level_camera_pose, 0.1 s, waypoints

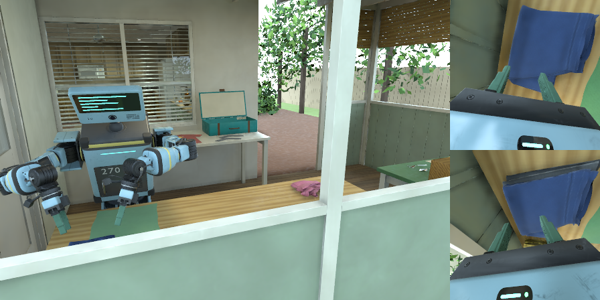R -593 550 966, 33 92 -19, -30 30 91, 60. L -414 547 1014, -27 88 -38, -30 30 91, 59. Base. Camera 1547, 0 26 96, 100 2 0
R352637492533592481470530591060 L396637504473588462470530591059 B500500500

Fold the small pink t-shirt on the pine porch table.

R351637493533593482471528591060 L396636505473589463470529591059
